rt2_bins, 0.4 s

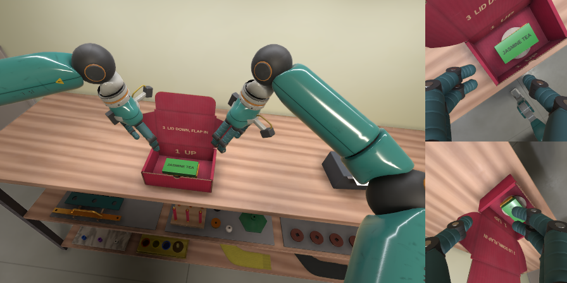R 574 -143 198, 13 23 -96, -77 64 5, 55, tips 0 -42 146, 12 29 147, -12 31 147. L 572 88 175, 17 -19 -97, -62 -78 4, 65, tips 0 47 146, 12 -36 147, -12 -34 146. Base. Camera 174 -112 578, 71 2 -70, 9 -99 6

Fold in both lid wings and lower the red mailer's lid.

0 161 123 136 137 112 195 194 128 140 128 128 126 128 128 125 128 150 162 150 121 109 34 180 128 117 128 128 134 128 128 134 128 128 128 128
